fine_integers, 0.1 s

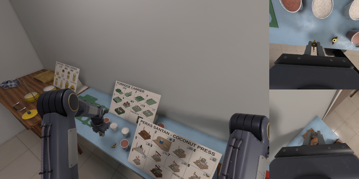R 453 -704 129, 19 -40 -90, -90 -43 0, 21. L 499 281 80, 0 1 -100, -40 -92 -1, 17. Base. Camera 62 7 802, 80 8 -59, 10 -100 0
45282,-70378,12934,24040,-15142,5582,2144,49919,28140,8039,-30688,6441,-24,1694,0,0,0

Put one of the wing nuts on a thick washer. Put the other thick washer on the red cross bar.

40863,-69476,17037,24041,-15161,5526,1474,50697,33378,11792,-30791,5904,-7,778,-2,11,5
